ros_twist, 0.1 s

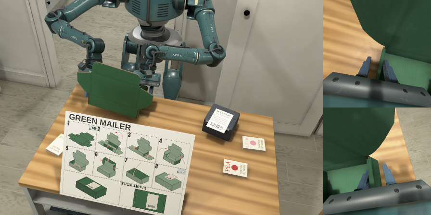R 571 -150 957, 48 -1 -88, 0 -100 1, 32. L 562 78 968, 46 1 -89, 1 -100 0, 34. Base. Camera 1521 287 1895, -71 -10 -70, -19 98 5

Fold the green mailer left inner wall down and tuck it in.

right_twist: {linear: {x: -0.162, y: -0.089, z: 0.113}, angular: {x: -0.05, y: 0.62, z: 0.47}}
right_gripper: {position: 0.044}
left_twist: {linear: {x: -0.178, y: 0.198, z: 0.082}, angular: {x: 0.01, y: 0.22, z: -0.02}}
left_gripper: {position: 0.044}
cmd_vel: {linear: {x: 0.000, y: 0.000}, angular: {z: 0.00}}
